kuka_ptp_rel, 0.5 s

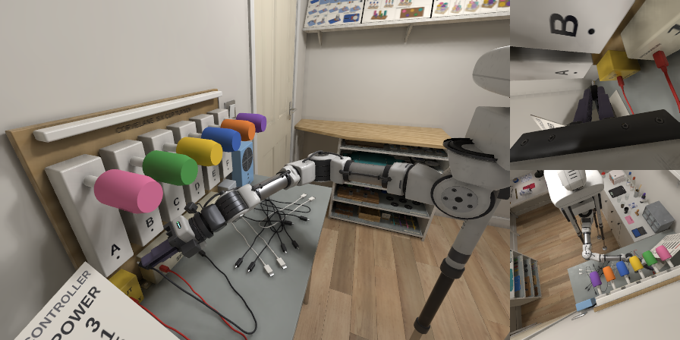R joints 26 83 -89 93 45 -31 112, 886 346 978, 63 67 -39, -1 -50 -87, 12. Torso joints 629. Base. Camera 503 604 1391, 36 -83 -43, -92 -39 -2

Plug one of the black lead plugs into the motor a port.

PTP_REL {A1 -3.69, A2 3.60, A3 0.13, A4 -5.74, A5 7.46, A6 1.81, A7 -4.19}
GRIP(0.0)
SET_torso({t1 1.3})
